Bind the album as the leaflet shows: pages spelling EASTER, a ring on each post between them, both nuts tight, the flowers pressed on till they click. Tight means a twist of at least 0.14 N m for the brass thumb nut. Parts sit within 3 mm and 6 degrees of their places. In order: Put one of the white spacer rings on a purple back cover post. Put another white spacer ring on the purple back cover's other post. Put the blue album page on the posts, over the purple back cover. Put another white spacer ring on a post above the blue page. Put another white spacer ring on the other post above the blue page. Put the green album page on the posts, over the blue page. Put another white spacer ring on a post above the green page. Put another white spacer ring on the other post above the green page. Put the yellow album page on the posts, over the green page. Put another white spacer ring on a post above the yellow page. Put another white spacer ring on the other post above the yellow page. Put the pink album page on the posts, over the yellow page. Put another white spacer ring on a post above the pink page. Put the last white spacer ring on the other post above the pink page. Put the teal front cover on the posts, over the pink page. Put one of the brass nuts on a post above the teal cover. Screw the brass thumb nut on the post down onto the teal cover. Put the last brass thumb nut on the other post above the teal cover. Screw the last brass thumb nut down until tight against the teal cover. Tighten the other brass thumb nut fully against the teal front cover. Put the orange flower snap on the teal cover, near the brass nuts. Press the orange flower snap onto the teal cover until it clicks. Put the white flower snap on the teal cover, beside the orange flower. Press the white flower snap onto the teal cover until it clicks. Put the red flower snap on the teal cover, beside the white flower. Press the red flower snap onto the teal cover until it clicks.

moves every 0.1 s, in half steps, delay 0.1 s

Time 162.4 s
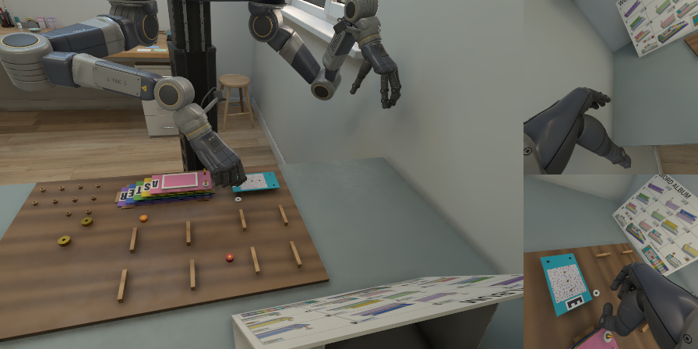C538 R492610377508599511581500442014t518526607i518567608m507543575r491540566l478539559e388551393 L587571435503600497444504583096t515512623i521394624m504394625r487393622l472396602e570586499

R516506501500462500500
R514508499500462500500e521512493
R514508499500462500500
R512516499500468500500
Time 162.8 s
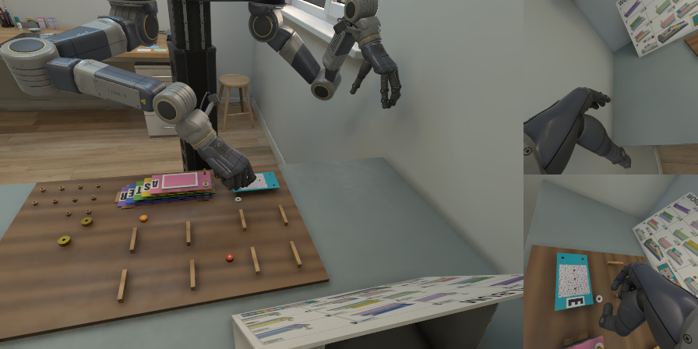C538 R496612377504599513594500467014t518526607i518567608m507543575r491540566l478539559e392553392 L587571435503600497444504583096t515512623i521394624m504394625r487393622l472396602e571586499

R513532501500480500500
R508540500
R504532501500498498500
R500520500
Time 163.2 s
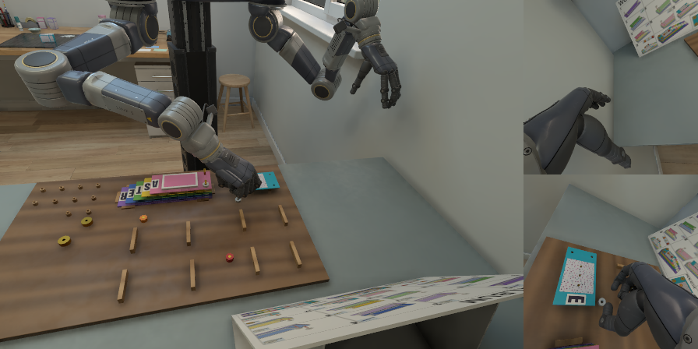C538 R499618377502599514598501483014t518526607i518567608m507543575r491540566l478539559e397559391 L587571435503600497444504583096t515512623i521394624m504394625r487393622l472396602e571586499

hold
hold
hold
R497512503
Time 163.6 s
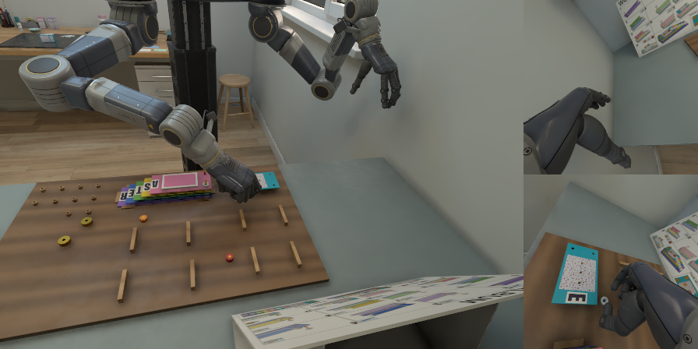C538 R499620377503599514598500483014t518526607i518567608m507543575r491540566l478539559e397561392 L587571435503600497444504583096t515512623i521394624m504394625r487393622l472396602e571586499

R497526505500500502500e506506501
R497528505
R498520502
R498516500
